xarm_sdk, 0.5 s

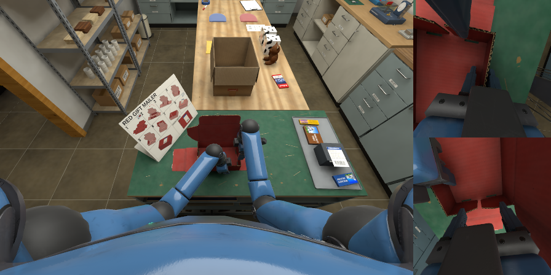R 493 -178 79, 2 1 -100, 100 3 2, 77. L 411 -108 19, 1 -34 -94, -100 -3 0, 28. Base. Head 0 58. Camera 95 1 849, 53 0 -85, 0 -100 0
right.set_servo_cartesian([493.3, -177.9, 78.6, 178.6, -0.3, 91.7])
right.set_gripper_position(694)
left.set_servo_cartesian([410.8, -107.6, 19.3, -180.0, -19.8, -88.4])
left.set_gripper_position(255)
base.move(0.0, 0.0, 0.0)
head.move(0.0, 58.0)

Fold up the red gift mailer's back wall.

right.set_servo_cartesian([491.7, -178.8, 64.3, 180.2, 0.1, 91.7])
right.set_gripper_position(631)
left.set_servo_cartesian([412.3, -86.7, 74.7, -180.0, -19.8, -87.9])
base.move(0.1, 0.0, 0.0)
